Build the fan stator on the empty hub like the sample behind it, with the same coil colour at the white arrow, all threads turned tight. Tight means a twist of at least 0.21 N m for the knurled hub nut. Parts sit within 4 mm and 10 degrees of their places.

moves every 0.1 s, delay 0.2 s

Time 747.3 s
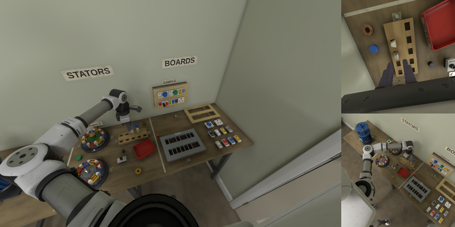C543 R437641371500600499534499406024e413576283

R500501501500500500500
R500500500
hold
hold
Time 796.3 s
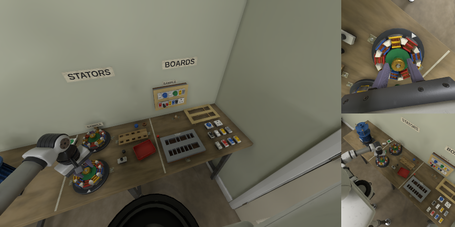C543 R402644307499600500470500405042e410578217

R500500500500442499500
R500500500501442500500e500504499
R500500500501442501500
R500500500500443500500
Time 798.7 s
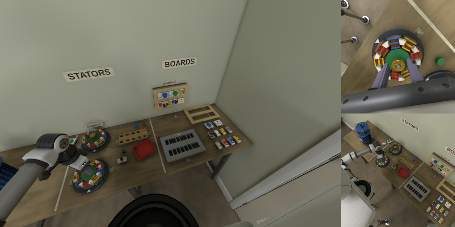C543 R402644307499600500405499530042e411586216

R500500500500500500460
R500500500500500500460
R500500500500500500467
R500500500500503500500
R500500500500515500500
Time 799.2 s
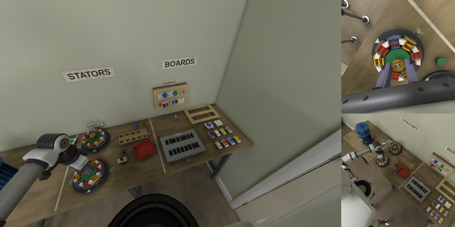C543 R402644307499600501405499530031e411586216

R500500500500529500500
R500500500499543500500
R500500500499553500500e500498500
R500500500500557500500
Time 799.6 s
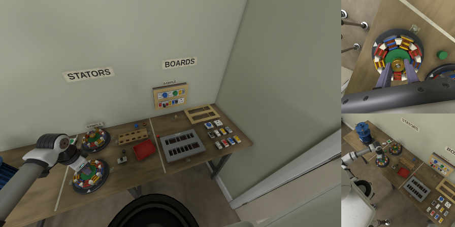C543 R402644307499600501414499551030e411585216

R500500500500558500500
R500500500499558500500
R500500500499558500500
R500500500499558500500e499497502
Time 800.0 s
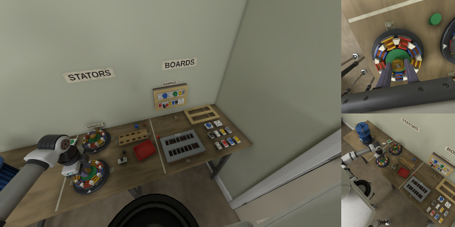C543 R402645307499600501480499598030e411584216

R500500500499558500500
R500500500499558500500
R500500500499558500500
R500500500500558500500
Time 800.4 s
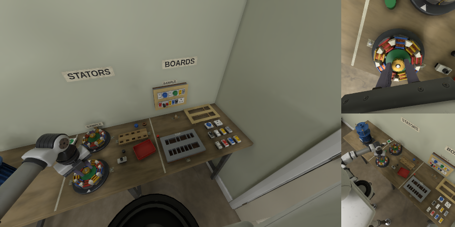C543 R402644307500600501562500579030e411581217

R500500500500558501500e500498501
R500500500500558501500
R500500500500558500500
R500500500500558500500
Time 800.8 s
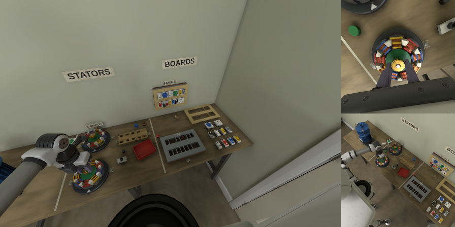C543 R402644307500600501600500503030e410579217

R500500500500558501500
R500500500500558501500e499499500
R500500500499557500500
R500500500499557500500
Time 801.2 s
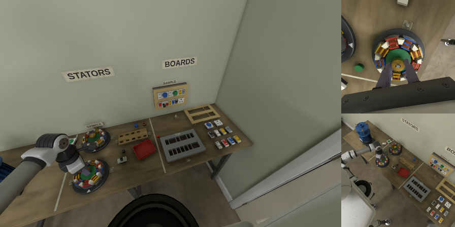C543 R402644307500600501566501425030e410577217

R500500500500558500500
R500500500500558500500e500500500
R500500500499558500500
R500500500499558500500
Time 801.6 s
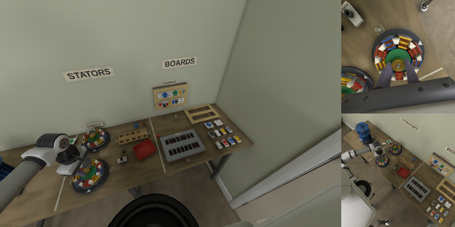C543 R402644307500600501486501401030e410576217

R500500500499557500500
R500500500500548501500e500502500
R500500500500537501500
R500500500500521500500
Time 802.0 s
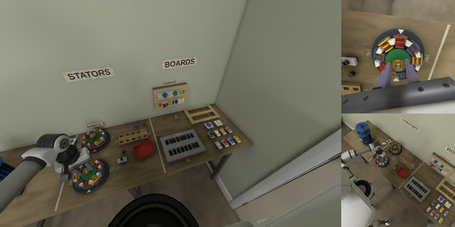C543 R402645307500600500411500455030e410577217

hold
R500500500500501500500
hold
R500500500500500500512
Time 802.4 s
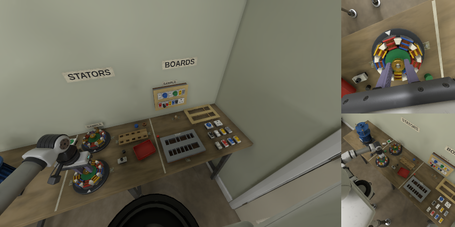C543 R402645307500600501402500479030e410577217

hold
hold
hold
R500500500500498500500
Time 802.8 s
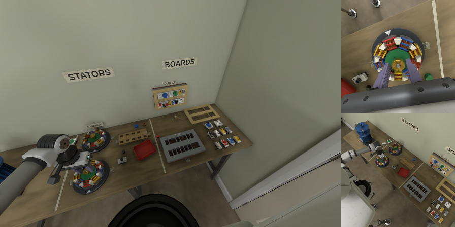C543 R402645307500600501402500479042e410577217

R500500500500487500500
R500500500500473500500
R500500500500460500500
R500500500500452500500
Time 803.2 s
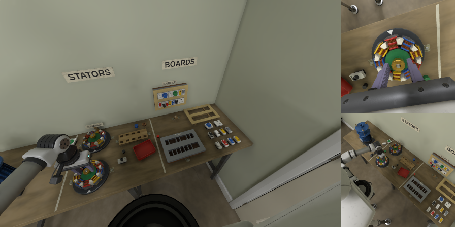C543 R402645307500600501406500466042e410577217

R500500500500449500500
R500500500500448500500
R500500500500447500500e499504499
R500500500500447500500
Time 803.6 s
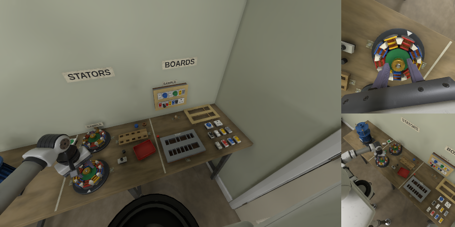C543 R402645307500600500461500408042e410577217

R500500500500447500500
R500500500501447500500
R500500500501447500500e501506497
R500500500500447500500
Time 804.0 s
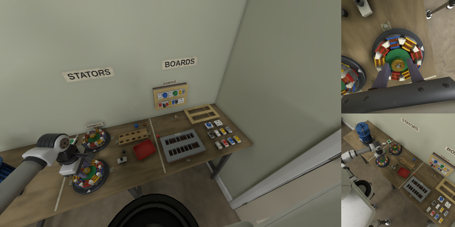C543 R402644307500600500529500404042e410577217

R500500500500448500500
R500500500500448500500
R500500500500447500500
R500500500500447500500
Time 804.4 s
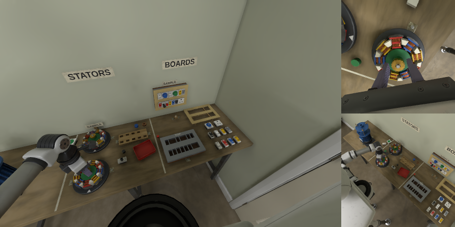C543 R402645307500600500589501454042e410579217

R500500500500447500500e500504500
R500500500501449501500
R500500500500456501500
R500499500500466500500
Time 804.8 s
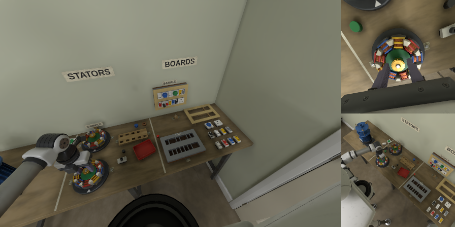C543 R402644307500600500595500531042e410579217

R500500500500481500500
hold
hold
R500500500500500500460
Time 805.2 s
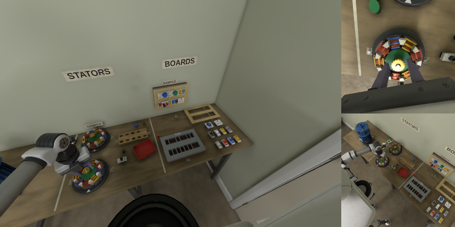C543 R402644307499600500574501567042e410579217

R500500500500500500460
R500500500500500500460
R500500500500500500460
hold
hold
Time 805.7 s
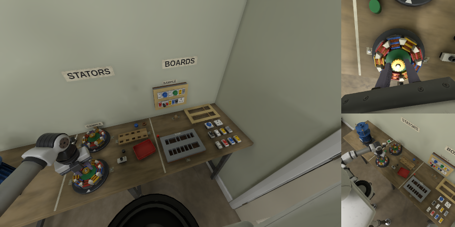C543 R402644307499600500574501567031e410579217

R500500500500502500500
R500500500500513500500e501504499
R500500500500526500500
R500500500500538500500
R500500500500547500500
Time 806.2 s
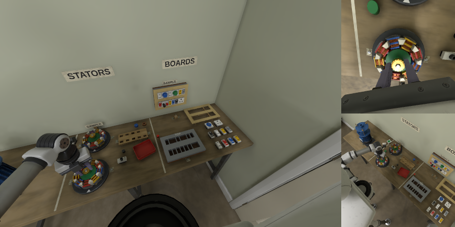C543 R402646306499600500583501556030e411582217

R500500500499551500500e499498500
R500500500499551500500
R500500500499551500500
R500500500500551500500
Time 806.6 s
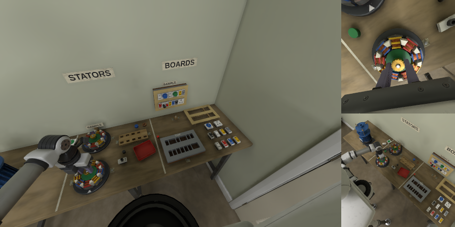C543 R402644307499600500599501490030e410579217

R500500500500551499500
R500500500499551500500
R500500500499551500500
R500500500499551500500
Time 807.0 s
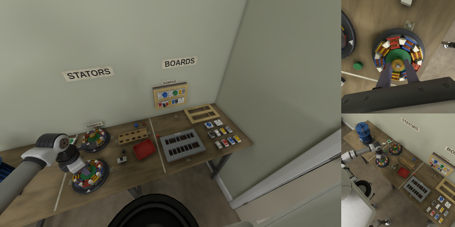C543 R402644307499600501571501430030e410578217

R500500500499551500500e499501501
R500500500499551500500
R500500500500545500500
R500500500500534500500
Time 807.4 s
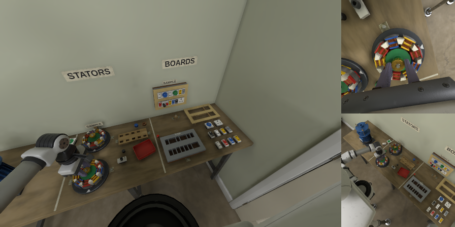C543 R402644307499600501504501400032e410577217

R500500500499520500500
hold
hold
hold
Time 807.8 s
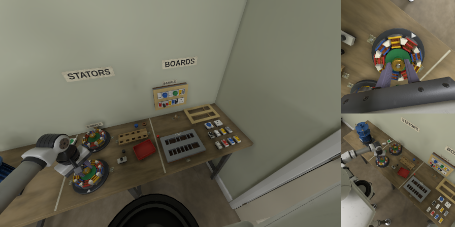C543 R402644307500600500456500410031e410577217

R500500500500501500513
hold
hold
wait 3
R500496500
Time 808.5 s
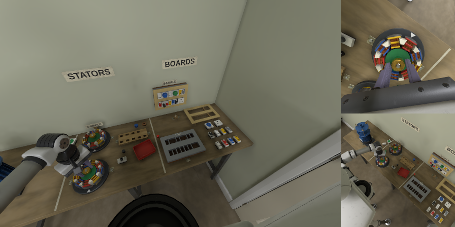C543 R402644307500600500455500411042e410577217

R500487500
R500473500
R500458500
R499449500
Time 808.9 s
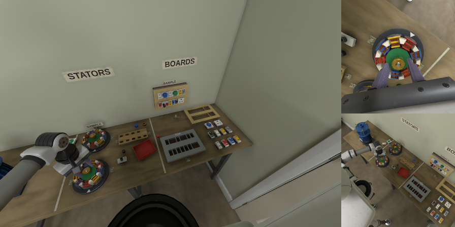C543 R402640307500600500455500411044e410573217

R499447500
R500454500
R501468500
R500482500
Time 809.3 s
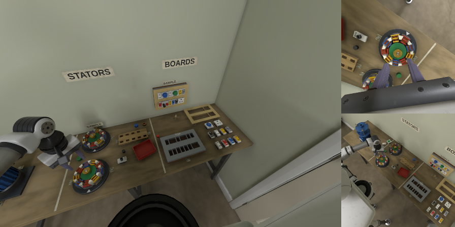C543 R401621307499600500455500411044e411565217

hold
R500499501
hold
hold
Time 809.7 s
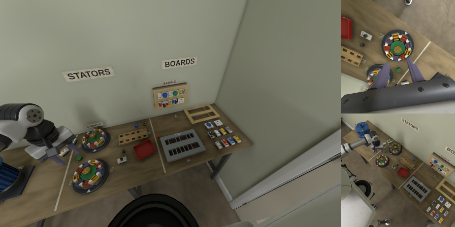C543 R402612306499600500455500411044e412560217

hold
hold
hold
hold
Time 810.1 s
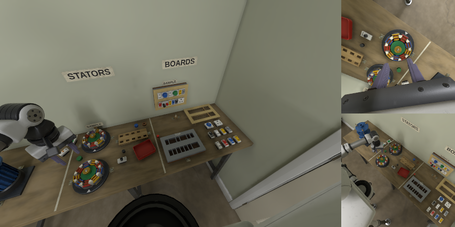C543 R402612307500600500455500411044e412560217

hold
hold
hold
hold
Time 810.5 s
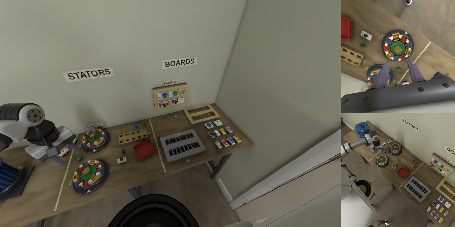C543 R402612307500600500455500411044e412560217

done
